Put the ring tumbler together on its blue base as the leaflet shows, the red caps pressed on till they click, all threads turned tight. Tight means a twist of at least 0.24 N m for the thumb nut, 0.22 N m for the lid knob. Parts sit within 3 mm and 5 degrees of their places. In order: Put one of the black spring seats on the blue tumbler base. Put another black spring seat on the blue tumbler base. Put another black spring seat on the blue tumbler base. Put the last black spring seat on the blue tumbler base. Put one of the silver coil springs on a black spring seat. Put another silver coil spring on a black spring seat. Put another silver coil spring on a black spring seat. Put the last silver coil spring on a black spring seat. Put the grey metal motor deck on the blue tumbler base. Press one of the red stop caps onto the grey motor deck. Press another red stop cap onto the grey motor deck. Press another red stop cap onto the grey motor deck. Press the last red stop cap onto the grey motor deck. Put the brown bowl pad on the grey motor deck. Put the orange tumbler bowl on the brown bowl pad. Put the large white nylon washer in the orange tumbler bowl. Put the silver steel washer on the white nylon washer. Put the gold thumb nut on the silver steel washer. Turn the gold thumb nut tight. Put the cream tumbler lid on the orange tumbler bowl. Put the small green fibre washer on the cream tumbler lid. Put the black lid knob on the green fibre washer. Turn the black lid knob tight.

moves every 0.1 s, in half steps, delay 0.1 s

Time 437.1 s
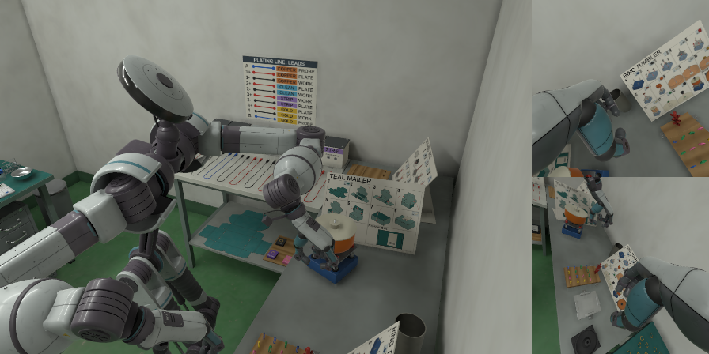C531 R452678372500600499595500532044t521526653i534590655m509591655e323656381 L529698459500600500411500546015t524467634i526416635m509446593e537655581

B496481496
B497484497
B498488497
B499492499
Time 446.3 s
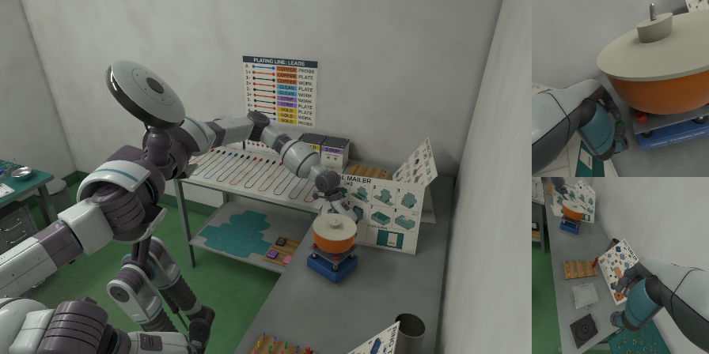C531 R447678362500600499595500530044t521526653i534590655m509591655e318656375 L574756568489598485421500561005t524462634i527427636m509445579e482668669

L509400508t502486493i503513493
L509402508t502483492i503515491e492466512
L511402509t503481491i503517490e497464508
L511402509t503480490i503519489
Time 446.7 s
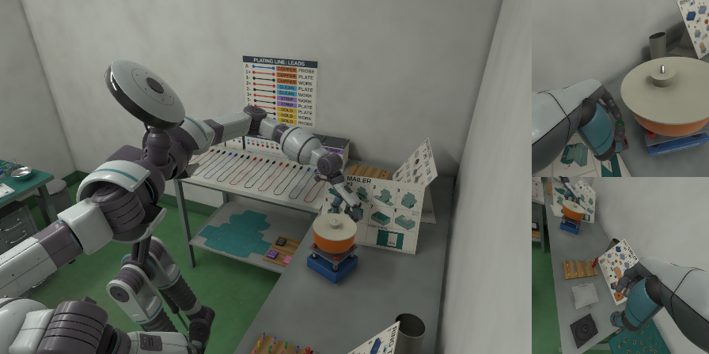C531 R446678362500600499595500530044t521526653i534590655m509591655e318656375 L576736570489598485421501561005t524461634i527427636m509444578e480661672

L508402505t503483492i503515491
L503402499t502487494i502512494m500500499
L491410480t502489495i501510495
L477424459
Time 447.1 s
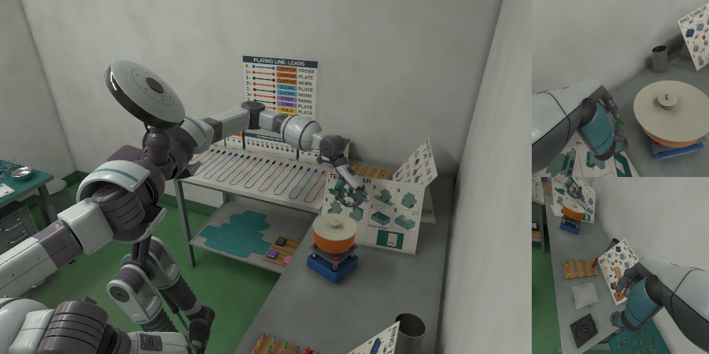C531 R447678362500600499595500530044t521526653i534590655m509591655e318656375 L577715570489598485421501561006t524462634i527427636m509444578e480657673

L462452437t502486493i502512493m500500501
L453478425t502484492i503514492e519494489
L450496423t502482491i503516491
L454502428t503480490i504518490
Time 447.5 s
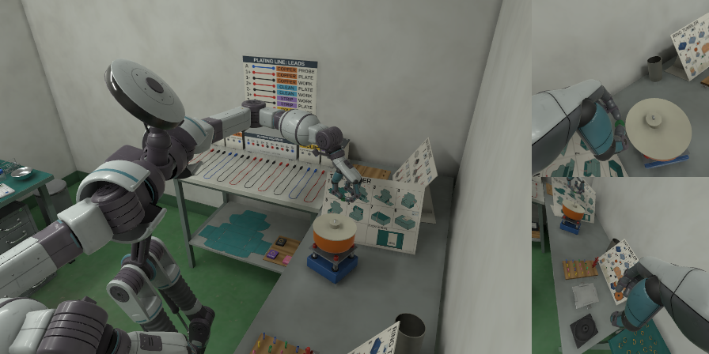C531 R446678362500600499595500530044t521526653i534590655m509591655e318656375 L569707557489598485421500561005t524461634i527427636m509444578e484655670

L461508439t503478488i504519488
L468514451t503477488i504520487
L480520468
L489522484t503481490i503517489
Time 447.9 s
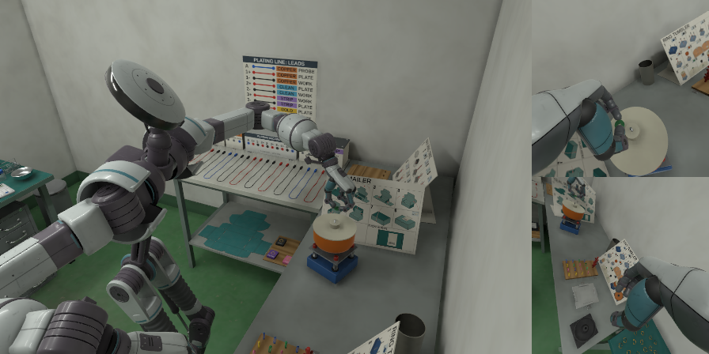C531 R446678362500600499595500530044t521526653i534590655m509591655e318656375 L562709545488598485421500561005t524461634i528427636m509444578e487658668

L496516495t502486493i501514492m500500498
Lt501490495i500510494
Lm500500499
L500500500m500500501
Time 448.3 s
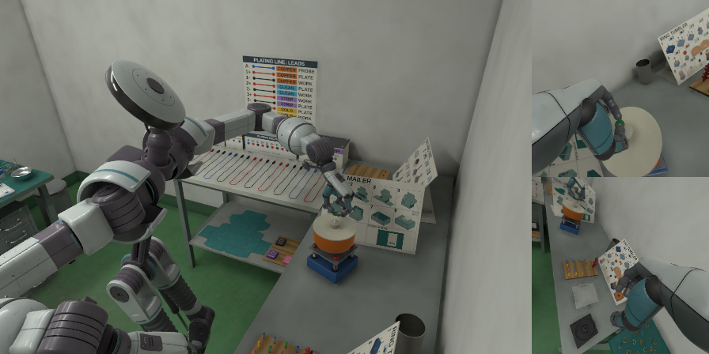C531 R447678362500600499595500530044t521526653i534590655m509591655e318656375 L561711544488598485421500561005t524461634i527427636m509444577e487658667

hold
hold
R511494512
R523488527501500498500
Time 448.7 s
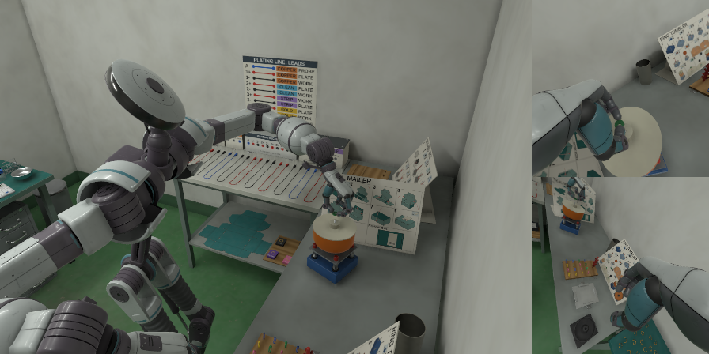C531 R447678363500600499595500530044t521526653i534590655m509591655e319656375 L561711544488598485421500561006t524461634i527427636m509444578e487658667

R540496545500498496500
R552510560502498494500
R566520575504498493500e532496476
R572520584504498493500e540494471
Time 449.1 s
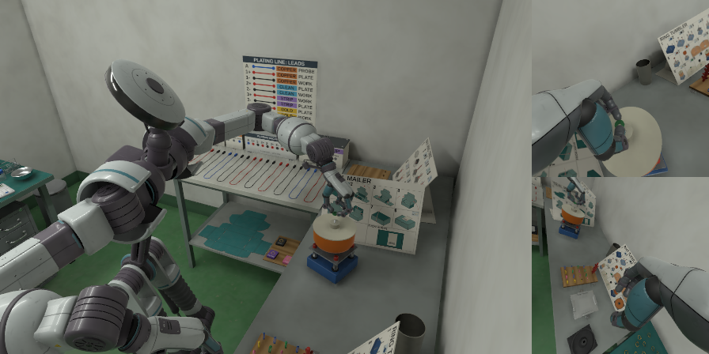C531 R457679375503600501595497531044t521526653i534590655m509591655e324654371 L561711544488598485421500561006t524461634i527427636m509444578e487658667

R577522587503498492500e552490467
R577526587503498492500e553490465
R577520587504498491500e563486465
R576520589504498491500e569482463
